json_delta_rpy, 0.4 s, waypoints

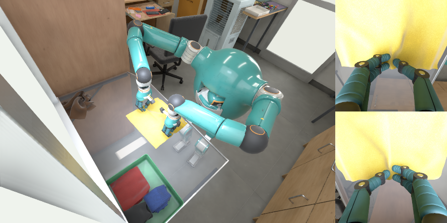R 436 -226 857, -3 -1 -100, 100 -1 -3, 3, tips 0 -11 146, 12 10 147, -12 10 146. L 435 -14 857, -4 0 -100, -100 2 4, 5, tips 0 12 145, 12 -10 146, -12 -11 146. Base. Camera 814 228 1574, -50 -38 -78, -71 69 12

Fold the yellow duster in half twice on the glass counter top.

{"right": {"position": {"x": -0.5, "y": -0.5, "z": -3.2}, "rotation": {"roll": 0.0, "pitch": 0.3, "yaw": 0.0}, "grip": 0.00, "thumb": {"thumb_x": 0.0, "thumb_y": 2.8, "thumb_z": 0.2}, "index": {"index_x": 0.0, "index_y": -7.1, "index_z": 0.1}, "middle": {"middle_x": 0.0, "middle_y": -7.1, "middle_z": 0.1}}, "left": {"position": {"x": -0.2, "y": 0.2, "z": -2.2}, "rotation": {"roll": 0.1, "pitch": 0.2, "yaw": 0.0}, "grip": 0.00, "thumb": {"thumb_x": 0.0, "thumb_y": -7.5, "thumb_z": 0.0}, "index": {"index_x": 0.0, "index_y": 7.5, "index_z": 0.2}, "middle": {"middle_x": 0.0, "middle_y": 6.2, "middle_z": 0.1}}, "base": {"forward": 0.0, "left": 0.1, "turn_left": 0.0}}
